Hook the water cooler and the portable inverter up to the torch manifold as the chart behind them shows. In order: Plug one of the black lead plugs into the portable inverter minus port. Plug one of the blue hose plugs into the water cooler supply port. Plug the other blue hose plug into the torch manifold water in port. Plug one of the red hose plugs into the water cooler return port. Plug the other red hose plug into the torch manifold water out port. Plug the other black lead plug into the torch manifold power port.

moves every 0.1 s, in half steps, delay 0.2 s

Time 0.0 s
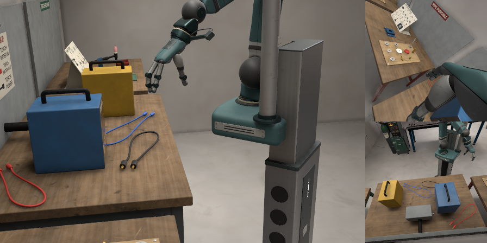C519 R488576558501600500419501441096t515488623i521606624m504606625e576498629

hold
R500496500
R500488500e500488500
R500474500e500474500
R500462500e500460500
R500452500e502456502
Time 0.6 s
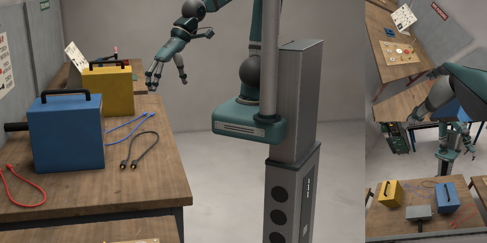C519 R488573558501600500419501441096t515488623i521606624m504606625e577496629

R500446500e502456502
R500448500e502458502
R500456500e500458500
R500460500e500458500
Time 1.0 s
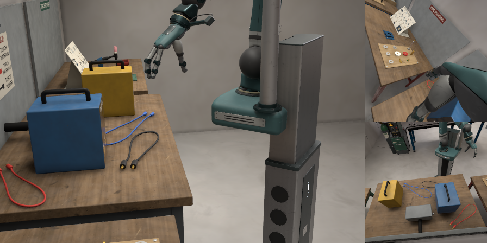C519 R488561558501600500419501441096t515488623i521606624m504606625e577487629

R500458500e500458500
R500460502e500458500
R500460502e500458500
R500458500e500458500
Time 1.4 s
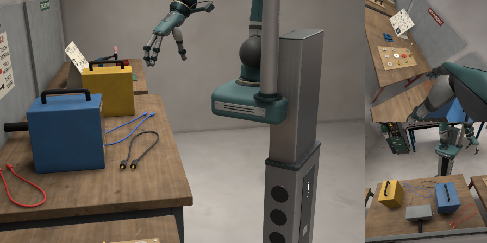C519 R488553558501600500419501441096t515488623i521606624m504606625e577478629

R500456500e500458500
R500458500e500456500
R500458500e500456500
R500458500e500456500
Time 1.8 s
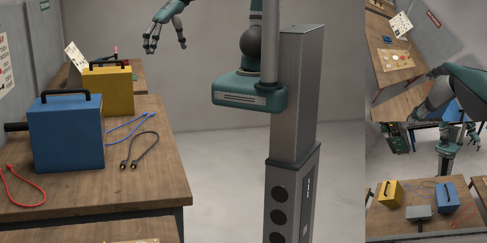C519 R488545558501600500419501441096t515488623i521606624m504606625e577469629

R500456500e500456500
R500460500e500456500
R500468500e498456498
R500480500e498468498
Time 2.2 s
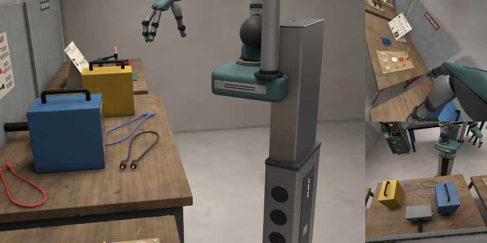C519 R488536558501600500419501441096t515488623i521606624m504606625e577460629

hold
hold
hold
hold
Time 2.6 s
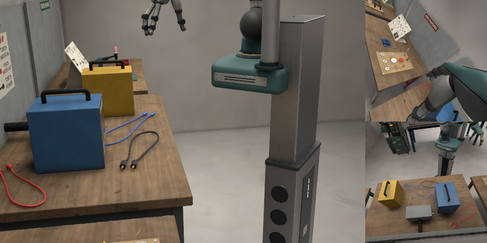C519 R488534558501600500419501441096t515488623i521606624m504606625e576456629

hold
B502500498
B511500490
B526499476
B542499461
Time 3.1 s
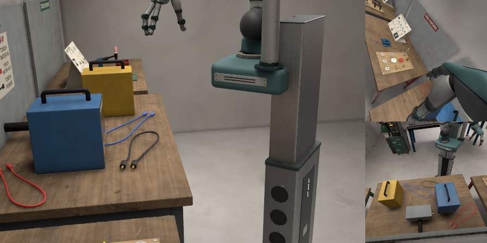C519 R487534558501600500419501441096t515488623i521606624m504606625e575456630

R491500509 B553498452
R495500507 B557497448
B556497447
B549498456
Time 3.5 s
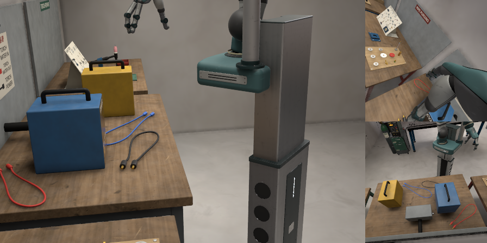C519 R464534584501600500412501453096t515488623i521606624m504606625e562456641

B537499467
B522499481
B508500496
R507498493 B503500513
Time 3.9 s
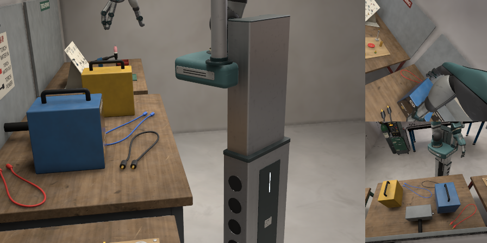C519 R449534604501600499408501462096t515488623i521606624m504606625e552456652

B504500527
B508500541
B511500552
R500500500 B514501563
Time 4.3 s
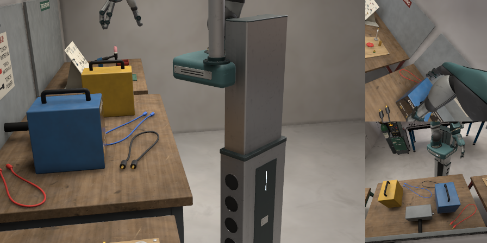C519 R450534599501600499410501456096t515488623i521606624m504606625e550456654

B516501571
R502500498 B517501576
B517501578
B517501579
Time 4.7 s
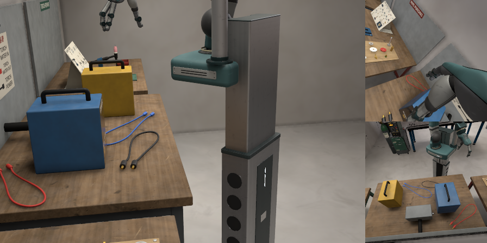C519 R453534587501600500419501442096t515488623i521606624m504606625e541456658

B516501576
B515501571
B513501562
B511500550
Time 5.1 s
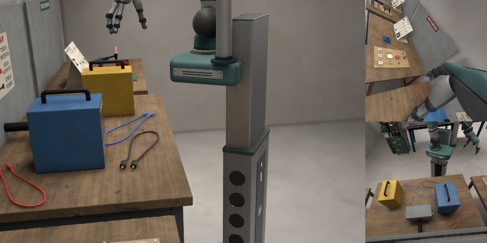C519 R462534571501600500435501424096t515488623i521606624m504606625e531456661

R500500500 B509500538
B506500524
B503500511
R498498502
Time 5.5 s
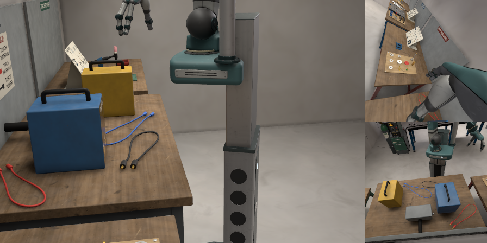C519 R467534564501600500444501417096t515488623i521606624m504606625e525456661

R500498502
hold
hold
hold
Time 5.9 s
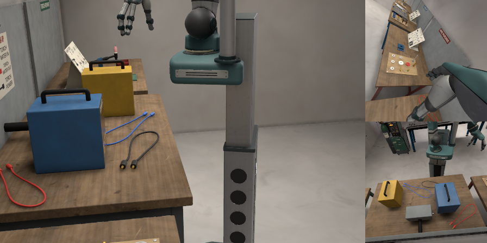C519 R467534564501600500445501416096t515488623i521606624m504606625e525456661

R499520506504502497500t500511501i500489501m500488500
R496542515507506493500
R491570522512512488500t500513501i500487500m500488500
R488590528516516483500t500512500i500489500m500488500
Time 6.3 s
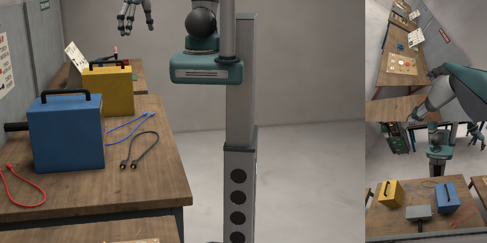C519 R467536565502600502444503417089t515494624i521598626m504599625e524456660

R487606534518518483500t500512500i500488500m500488500
R486616539519518481500t500511500i500488500m500488500
R484620541519520481500t500511500i500488500m500488500
R482618543517522481500t500510500i500488500m500488500
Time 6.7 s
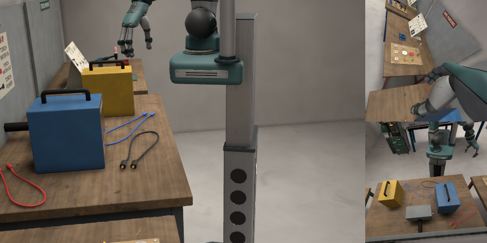C519 R466555571515598512436518425060t515509625i521583625m504584625e517454649

R483618545516524483500t500509500i500488500m500488500
R483618547514526484500t500509500i500489500m500488500
R481618549512528484500t500510500i500494500m500494500
R477618550510528486500t500506500i500498500
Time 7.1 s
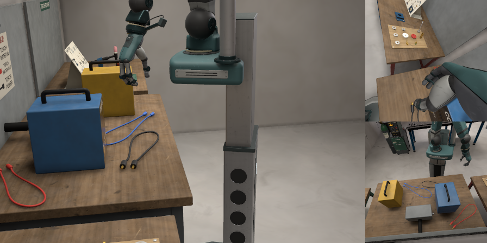C519 R463580580531593520429536439032t515521625i521568626m504569626e503457632

R474614553505532491500t501509498i500492498m500496499
R472612557501536496500t500504500i500498500m500498500
R467608562496540501500t500509498i500494499m500496499
R461604565491544507500t499500500i500503500m500500501
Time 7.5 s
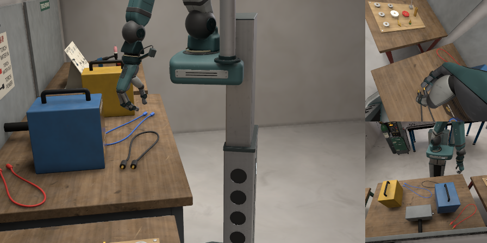C519 R460604589543588517422546459015t516531624i521560625m504563625e483466619

R457594565484546515500i500502500m500501500
R455584566481548521500t500496501i500503501m500501500
R455578564481546523500
R457578559482542525500
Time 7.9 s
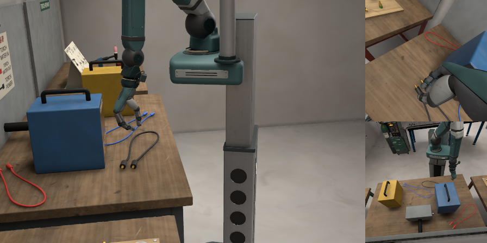C519 R452627602539592494409538486015t515532624i521562625m504562625e462481616

R459580551484536525500
R466580542485528521500
R476568528490518516500
R488550516495510509500
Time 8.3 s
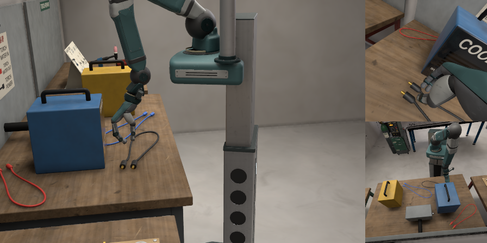C519 R444644611521594475403524507016t515531624i521562626m504562625e444502619

R495528509
hold
hold
hold
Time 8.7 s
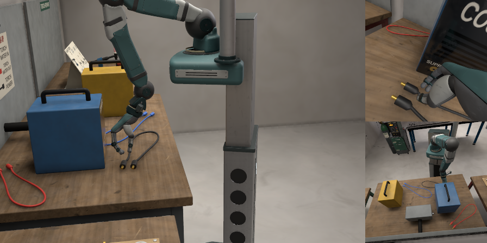C519 R442651613517595472403520511016t515531624i521562626m504562625e440511620

hold
hold
R496502484500496502500
R491508469500490502500
R490520459500488502500
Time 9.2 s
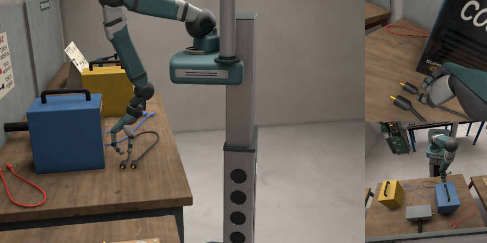C519 R441651611516595472402519509016t515531624i521562626m504562625e440511620

R490532461500488500500
R494536475500492500500
R498530488
R502518498499496504500
